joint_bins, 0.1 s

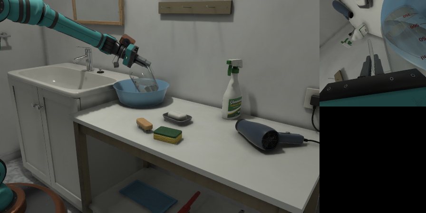R joints 44 8 106 -75 54 40, 477 -648 950, -21 -88 -43, 55 25 -79, 10. Camera -881 -578 1199, 94 -9 -33, -9 -100 0

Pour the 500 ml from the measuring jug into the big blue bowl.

127 129 128 125 131 127 0
